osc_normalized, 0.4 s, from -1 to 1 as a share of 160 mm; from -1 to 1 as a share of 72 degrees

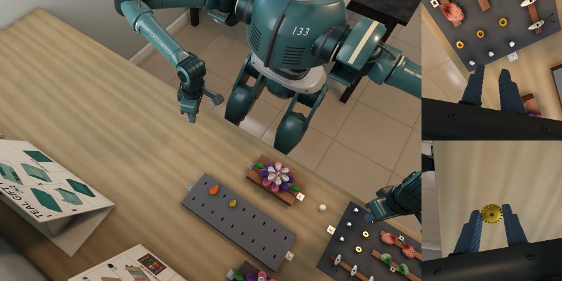R 379 -119 140, 1 -1 -100, 93 38 0, 29. L 359 480 154, 1 0 -100, 78 -63 1, 22. Base. Camera 806 255 962, -40 -29 -87, -59 81 1

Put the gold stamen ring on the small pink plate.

[-0.049, 0.745, 0.002, 0.000, 0.000, 0.000, 0.53, 0.000, 0.000, 0.000, 0.000, 0.000, 0.000, 0.60, 0.000, 0.000, 0.000]
